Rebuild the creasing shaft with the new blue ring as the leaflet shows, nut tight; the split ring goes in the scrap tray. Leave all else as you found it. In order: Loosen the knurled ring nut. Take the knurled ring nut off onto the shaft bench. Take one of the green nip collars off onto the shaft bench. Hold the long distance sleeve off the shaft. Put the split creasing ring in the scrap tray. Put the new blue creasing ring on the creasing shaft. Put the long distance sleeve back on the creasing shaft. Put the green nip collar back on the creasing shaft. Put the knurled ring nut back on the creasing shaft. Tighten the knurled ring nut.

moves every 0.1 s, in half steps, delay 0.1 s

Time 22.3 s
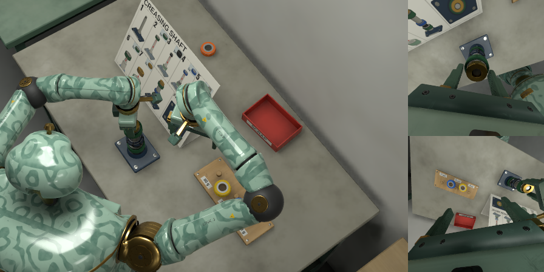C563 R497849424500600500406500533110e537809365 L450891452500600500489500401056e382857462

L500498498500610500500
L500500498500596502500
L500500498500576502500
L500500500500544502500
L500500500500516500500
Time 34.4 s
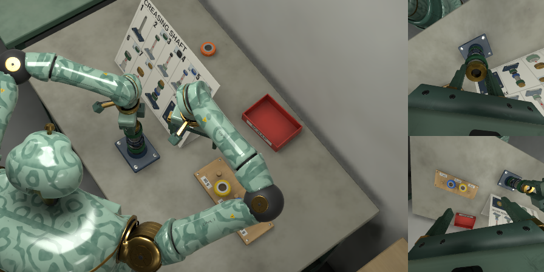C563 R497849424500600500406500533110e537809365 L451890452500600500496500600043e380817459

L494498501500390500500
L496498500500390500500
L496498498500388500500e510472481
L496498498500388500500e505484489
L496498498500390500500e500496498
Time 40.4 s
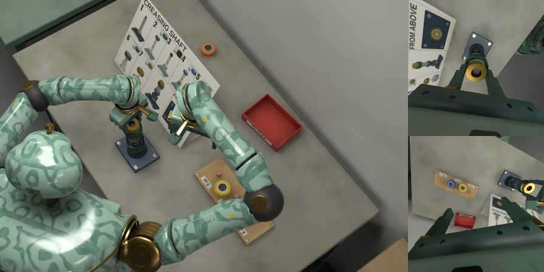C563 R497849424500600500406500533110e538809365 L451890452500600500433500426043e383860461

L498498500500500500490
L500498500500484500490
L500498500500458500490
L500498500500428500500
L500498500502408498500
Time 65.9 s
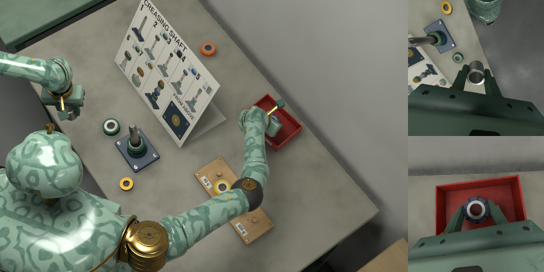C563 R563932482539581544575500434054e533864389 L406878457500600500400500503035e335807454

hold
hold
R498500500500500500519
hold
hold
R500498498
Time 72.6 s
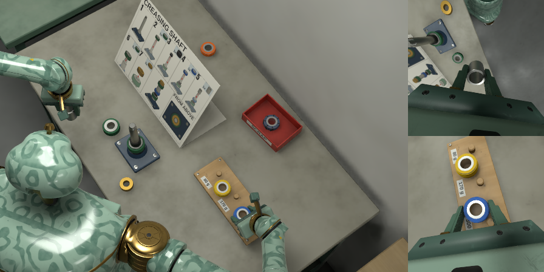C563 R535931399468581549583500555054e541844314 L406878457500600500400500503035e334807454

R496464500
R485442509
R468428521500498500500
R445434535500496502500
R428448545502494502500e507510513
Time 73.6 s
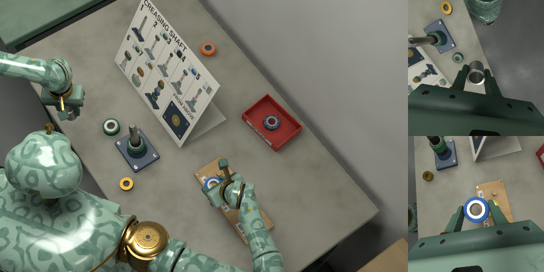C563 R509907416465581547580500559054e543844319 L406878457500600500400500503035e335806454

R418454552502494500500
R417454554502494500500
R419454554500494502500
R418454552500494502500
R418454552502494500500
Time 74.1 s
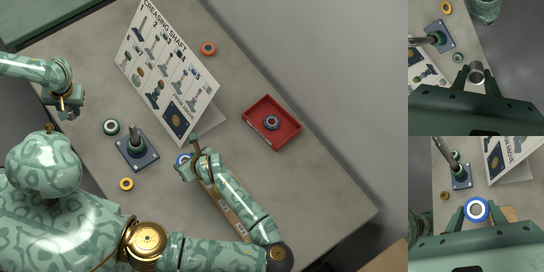C563 R487895429462581545577500564054e548847341 L406878457500600500400500503035e335806454

R414458552502494500500
R415462554e483488616
R415468556500496502500e473484615
R415472554500494500500
R413478554502494500500
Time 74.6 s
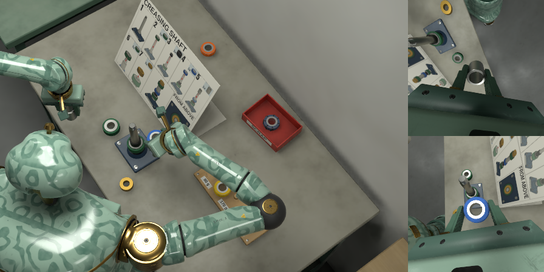C563 R465885444460581543574501567054e544845371 L406878457500600500400500503035e335807454

R418486552502494500500
R437492540
R458496526502498502500
R481498512502498502500
hold
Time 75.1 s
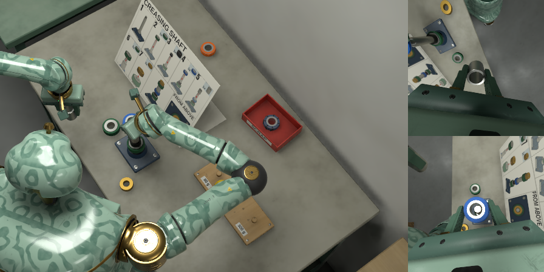C563 R448883454459581542571500570054e533844393 L406878457500600500400500503035e335806454

hold
hold
R500500498
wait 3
R500514500
R502530500
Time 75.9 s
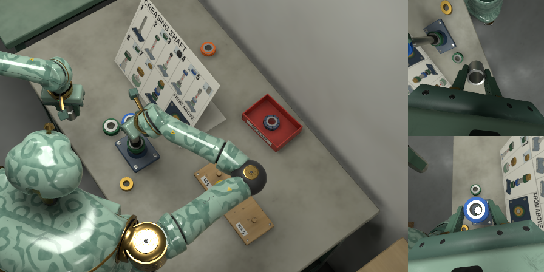C563 R448883454458581542571500570054e533844394 L406878457500600500400500503035e335806454

R500542498
R500550498
R500564498
R500578498e498538498
R500580498
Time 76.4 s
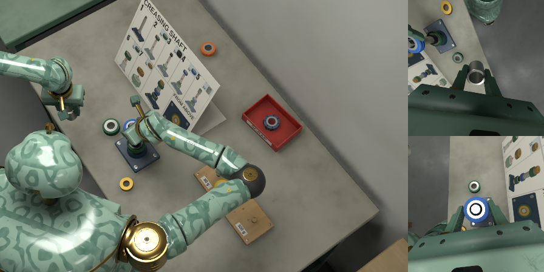C563 R448895454458581542571500570054e533851393 L406878457500600500400500503035e335806454

R500572498
R500550498
R500530498
R500514498
hold
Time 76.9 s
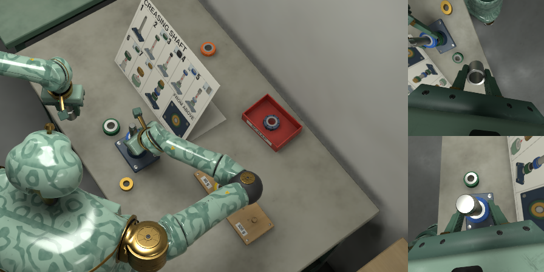C563 R448911454458581542571500570054e532860392 L406878457500600500400500503035e334807454

hold
R500504498498500498526
hold
hold
hold
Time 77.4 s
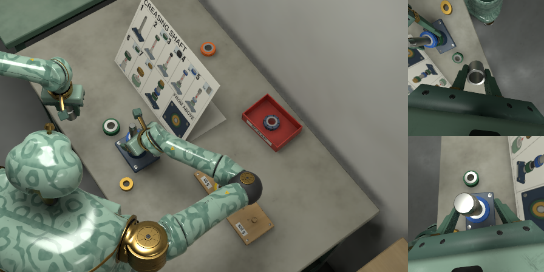C563 R448912454458581542571500570080e532860393 L406878457500600500400500503035e335807454

R503492494 L510498497
R509480489 L528498497
R522460480 L556500495
R537438468 L585502490
R555432465 L605504488
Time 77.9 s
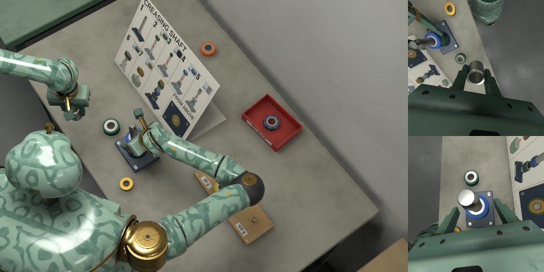C563 R450908452459581542571500570080e534857390 L412878456500600500400500503035e341806455

R573442469 L613506487
R588456478 L613510487
R597468483 L611512488
R601474487 L595510489
R603476488 L571506491
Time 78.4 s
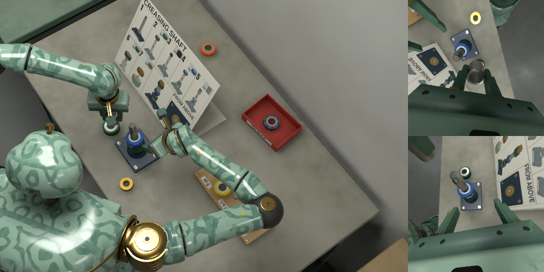C563 R470894445459581542571500570080e544849371 L440881453499600499400499503035e370806456

R599476489e515480426 L542502496
R595478487 L516500499
R581480490
R560486492
R536492497
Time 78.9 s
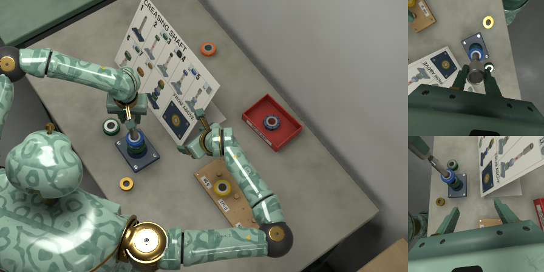C563 R495889443458581542571500570080e548845353 L451882452500600500400500503035e380808455

hold
hold
hold
hold
R500498498 L502510500
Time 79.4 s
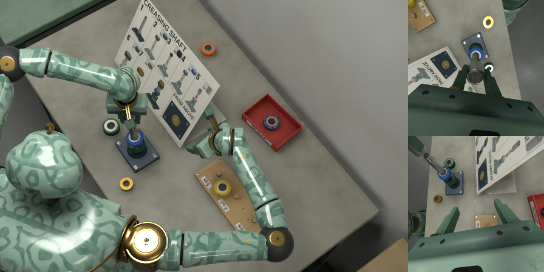C563 R500888442459581542571500570080e548845351 L451882452500600500400500503035e380808455

L502526500
L502538498
L500544500
L500554500
L498562500
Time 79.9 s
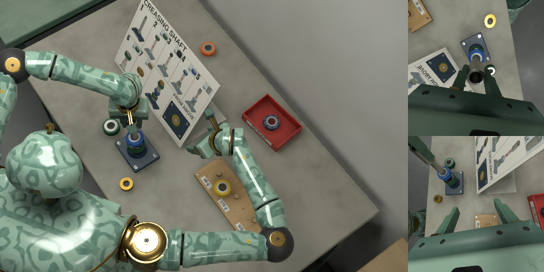C563 R500888442459581542571500570080e548845351 L451891452500600500400500503035e381812456

L500564498
L500556498
L500540498
L500526498
L500510498
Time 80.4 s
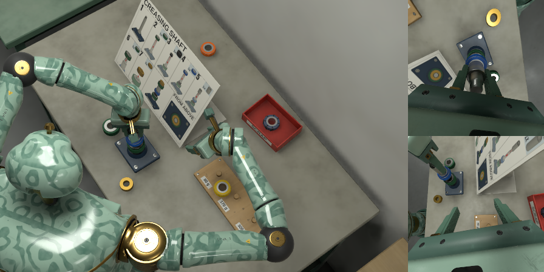C563 R500888442459581542571500570080e548845351 L451905452500600500400500503035e384821459

hold
hold
L500504498500500500519
hold
hold
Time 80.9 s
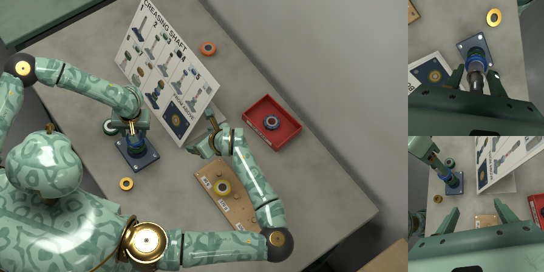C563 R500888442459581542571500570080e548845351 L451906452500600499400500503054e384822459

hold
L498494500
L498478500
L500456500
L500426498
L496402500
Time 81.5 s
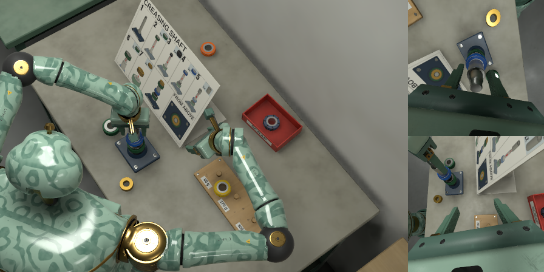C563 R500888442459581542571500570080e548845351 L451902452500600500400500503054e383820458

L481402514
L465424529
R498500500 L448480543
L439534552500500502522
L442576550
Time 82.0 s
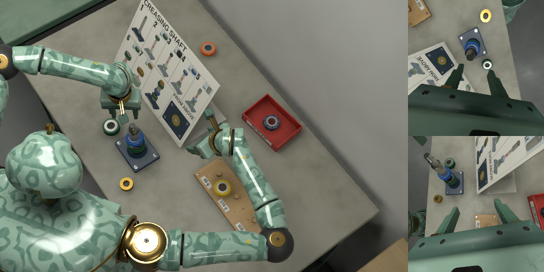C563 R500888442459581542571500570080e548845351 L445883458501600500400501503054e373810457

L454594541
L463604532
L468606527
L470606525
L472602523
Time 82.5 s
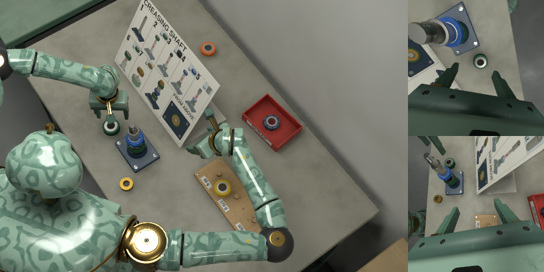C563 R500888442459581542571500570080e548845351 L433907468500600500400500503076e365825464

L480580518
L485554511
L492526505
hold
hold
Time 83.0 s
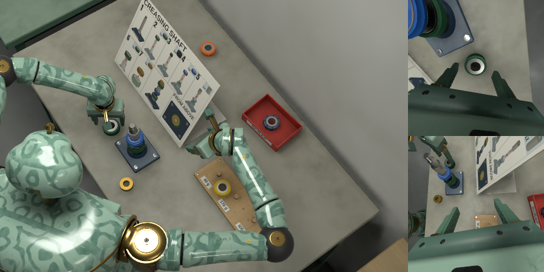C563 R500888442459581542571500570080e548845351 L428926472500600500400500503076e363837467

L500498500
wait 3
L500508500
L500520500
L500532502
L500538502
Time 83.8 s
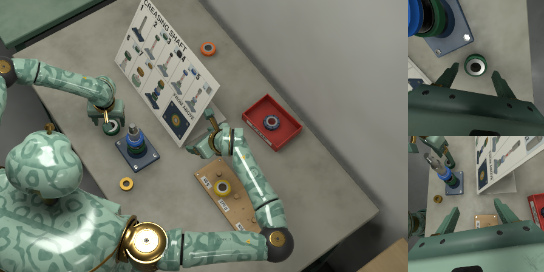C563 R500888442459581542571500570080e548845351 L428928472500600500400500503076e364838467

L500534502
L500524500
L500512498
L500504498
hold
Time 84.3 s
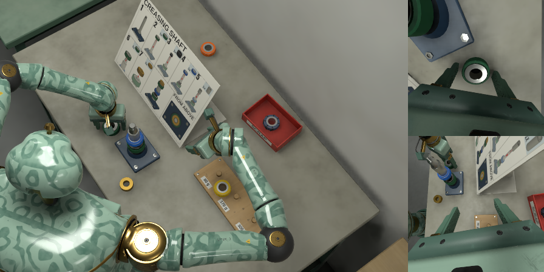C563 R500888442459581542571500570080e548845351 L428936473500600500400500503076e365843467

hold
L500498500500500500460
L500498500500500500460
L500498500500500500460
L500500498500500500490
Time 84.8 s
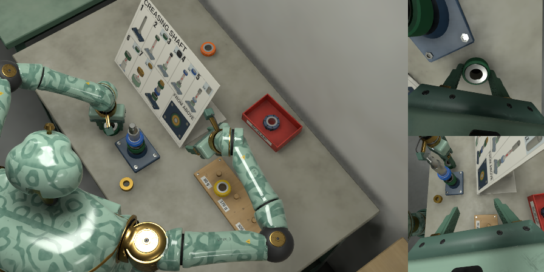C563 R500888442459581542571500570080e548845351 L428936473500600500400500503057e365843467

L500500498500500500490
L500500498500500500490
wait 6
L500500500
hold
hold
L500486500
L500466500
L504438498
L507416491e493438495
L515404485
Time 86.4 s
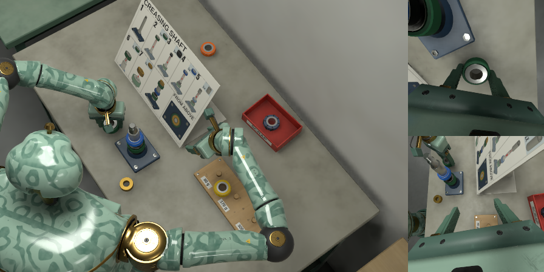C563 R500888442459581542571500570080e548845351 L429929473500600500400500503057e364839467

L520400480
L522400478
L524398478
L524400476
L528400473
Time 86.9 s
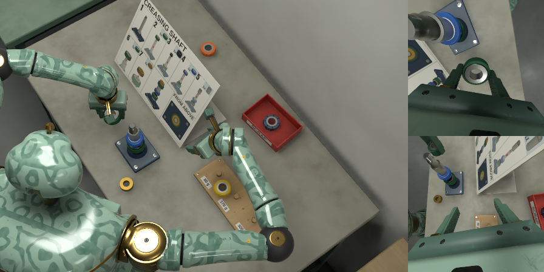C563 R500888442459581542571500570080e548845351 L433904468500600500400500503057e365822464

L533404469
L543414462
L554446451
L559480444
L548504453500500498500
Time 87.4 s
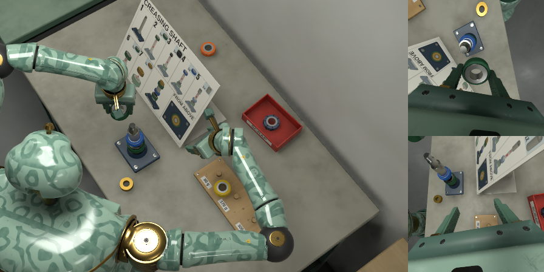C563 R500888442459581542571500570080e548845351 L443882459499600500400499503057e373809457

L531514471
L513510487
hold
hold
hold
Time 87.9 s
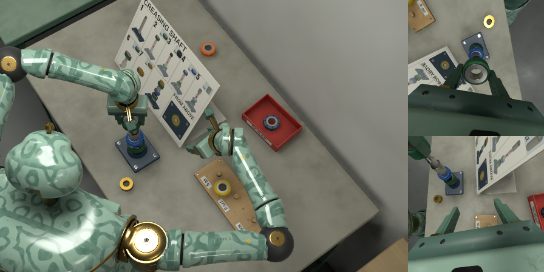C563 R500888442459581542571500570080e548845351 L451884452500600500400500503057e380810455

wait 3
L500510498
L500522500
L500532500
L500536500
L500538498
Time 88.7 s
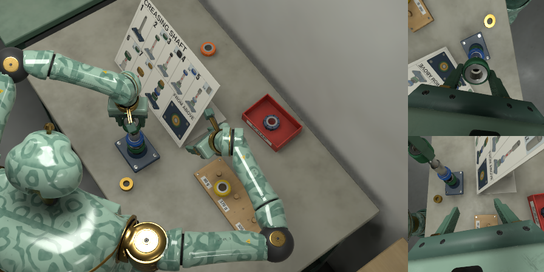C563 R500888442459581542571500570080e548845351 L451889452500600500400500503057e381812456

L500534498
L500526498
L500518500
hold
L498504498
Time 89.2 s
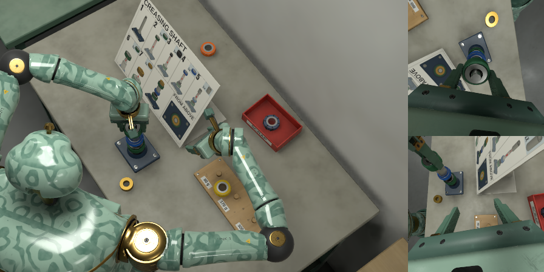C563 R500888442459581542571500570080e548845351 L451897452500600500400500503057e382816458

hold
hold
L500504498500500500519
hold
hold
hold
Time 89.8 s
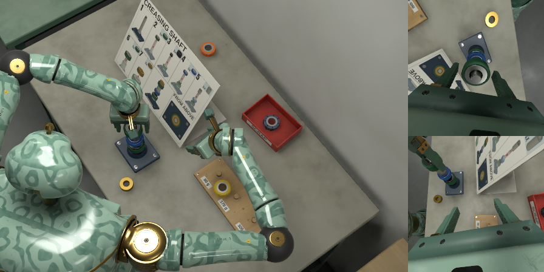C563 R500888442459581542571500570080e548845351 L451898452500600500400500503076e382817458

L498496500
L498480500
L500460498
L497436486
L493432471
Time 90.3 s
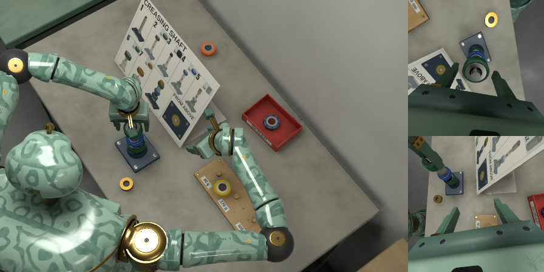C563 R500888442459581542571500570080e548845351 L451894452500600500400500503076e382815457

L487482447
L483544429
L483582427
L484590435
L484596441
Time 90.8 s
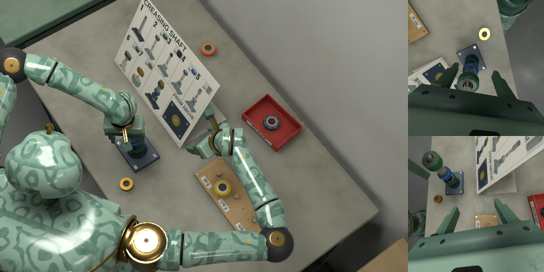C563 R500888442459581542571500570080e548845351 L448895438500600500400500503076e383811455

L487600445500500500486
L489600449
L490594453
L490576463
L492550475
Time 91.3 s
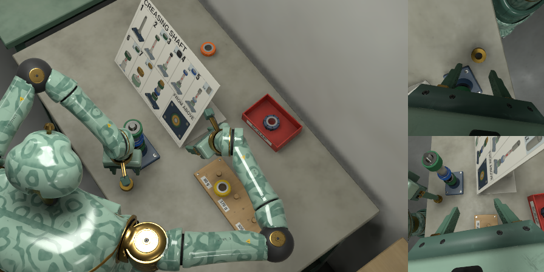C563 R500888442459581542571500570080e548845351 L445921424500600500400500503062e394822454

L495524488
hold
hold
L500498498
hold
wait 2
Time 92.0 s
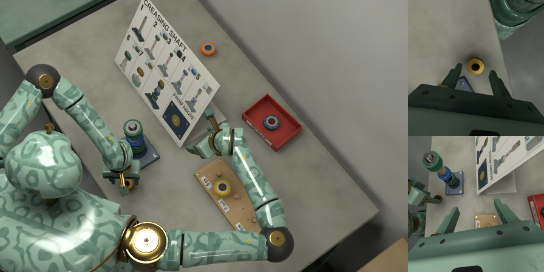C563 R500888442459581542571500570080e548845351 L444928420500600500400500503062e397827454

L500516502
L500532502
L500540502
L500536502
L500520500
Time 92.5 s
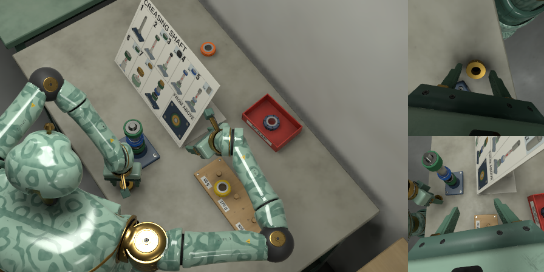C563 R500888442459581542571500570080e548845351 L444934421500600500400500503062e398831454

hold
hold
L500500500500500500460
L500500500500500500460
L500500498500500500460
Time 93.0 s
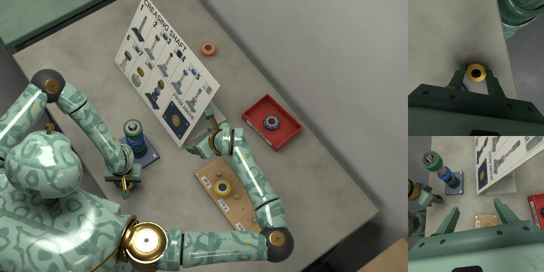C563 R500888442459581542571500570080e548845351 L444936421500600500400500503042e399833454

L500500498500500500490
L500500498500500500490
L500500500500500500490
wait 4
L500480500
L500458500
L500428502500492500500
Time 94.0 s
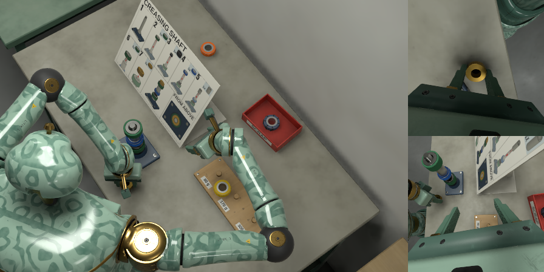C563 R500888442459581542571500570080e548845351 L444933421500600500400500503042e399832454

L501406508500480500500
L503390516500464500500
L504388522500454500500
L506388526500448500500
L507390533500444500500
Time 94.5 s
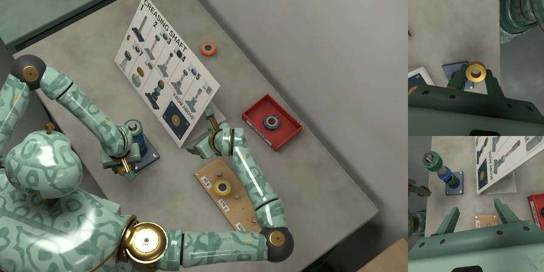C563 R500888442459581542571500570080e548845351 L445908425500600500403500475042e391813452

L513400549498440500500
L516414567498438498500
L520438586500438498500
L521458592502442500500
L515478577502458500500
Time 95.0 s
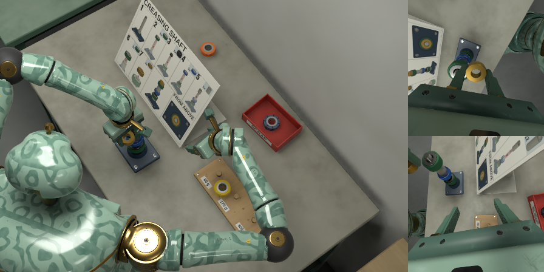C563 R500888442459581542571500570080e548845351 L449887442500600499430500428042e383799448

L511492551502474500500
L504498526500488500500
L501498508500496500500
hold
hold
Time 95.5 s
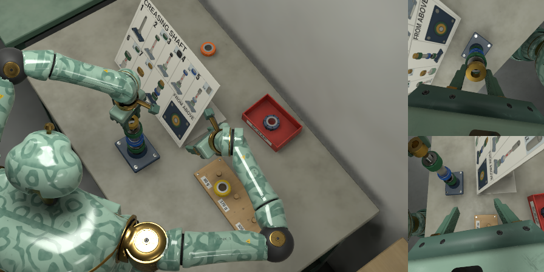C563 R500888442459581542571500570080e548845351 L451885452500600500444500417042e384801448

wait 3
L500508498
L500516498
L500518498
L500516500
L500514500
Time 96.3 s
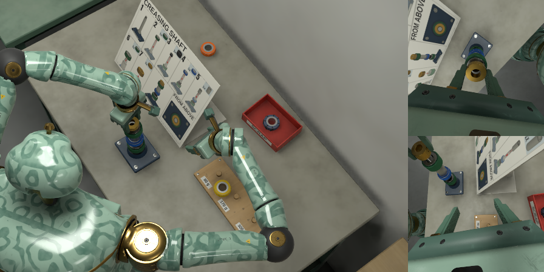C563 R500888442459581542571500570080e548845351 L451888452500600500443500418042e384802449

L500510498
L500506498
hold
hold
L500506498500530500500
L500506498500562500500
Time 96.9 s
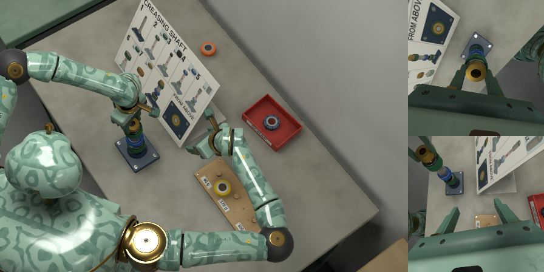C563 R500888442459581542571500570080e548845351 L451890452500600500443500418042e385803449

L500506498500588500500
L500506498500604500500
L500506498500612500500
L500506498500612502500
L500506498500612502500
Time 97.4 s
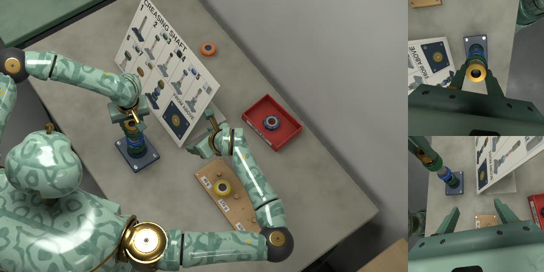C563 R500888442459581542571500570080e548845351 L451890452500600500402500482042e381811456

L500506498500614502500
L500506498500612502500
L500506498500614502500
L498506498500614502500
L498506498500612504500
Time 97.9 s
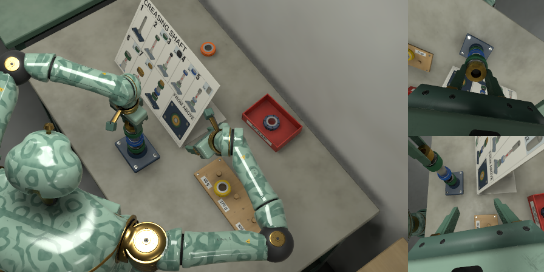C563 R500888442459581542571500570080e548845351 L451890452501600500433501574042e379823461

L498506498502612504500
L500506498502614502500
L500506498502614502500
L498506498502612502500
L498506498502614502500e504552504
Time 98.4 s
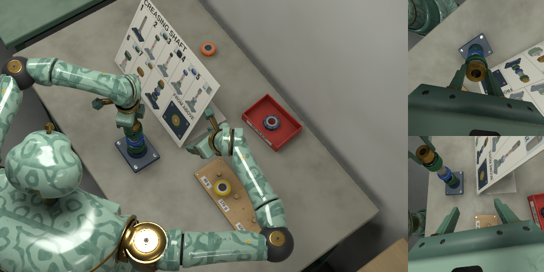C563 R500888442459581542571500570080e548845351 L451890452501600499528500596042e378834463

L498506498502614502500
L498506498502614502500
L498506498500612502500
L498506498500614502500
L498506498500614502500e510552495
